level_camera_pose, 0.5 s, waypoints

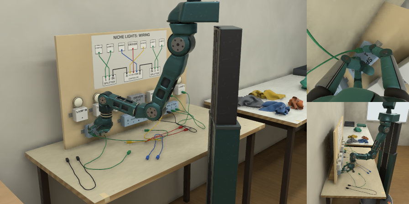R -314 662 1687, -48 74 48, -52 -67 53, 35, tips 0 30 106, 21 12 152, -21 12 153. Base. Camera 735, 0 28 96, 100 1 0
R421666672452574548448433553035t500500500i500500500m500500500 B500500500

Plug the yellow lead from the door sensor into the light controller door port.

R447663675437576515426435517034i499500500
